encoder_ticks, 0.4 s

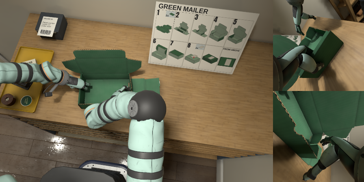R joints 119 25 -127 111 87 -89 139, 474 -116 74, 6 -49 -87, 100 -3 9, 81, tips 13 -18 99, 18 97 99, 4 98 101. L joints 111 39 -139 88 21 24 54, 526 98 36, 14 1 -99, -6 100 0, 6, tips 14 -33 102, 17 -52 104, 1 -50 104. Torso joints 258. Base. Camera 214 -200 950, 34 5 -94, 14 -99 0
3400,2329,604,3314,3043,1035,3631,81,13,-18,99,18,97,99,4,98,101,3311,2491,471,3044,2283,2318,2660,6,14,-33,102,17,-52,104,1,-50,104,258,0,0,2048

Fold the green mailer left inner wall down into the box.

3392,2505,672,3420,2799,1246,3343,81,12,-18,98,18,98,99,4,98,101,3311,2491,471,3044,2283,2318,2660,0,17,-64,84,17,-27,92,4,-37,97,258,0,0,2048
